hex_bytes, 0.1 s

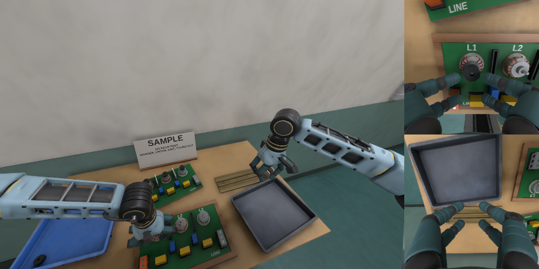R 231 414 324, 0 100 0, -96 0 -28, 24, tips 19 -20 131, 19 20 131, -19 20 131, -19 -21 131. L -157 539 168, 0 100 0, 96 0 28, 30, tips 19 23 109, 19 -23 109, -19 -23 109, -19 23 109. Base. Camera 590, 0 58 81, 100 0 0

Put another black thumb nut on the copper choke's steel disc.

800800800800800800C8480080080080080080080080080080080080081D7CD7ED7FF8027C8B62800800800800800800800800800800800800800800800
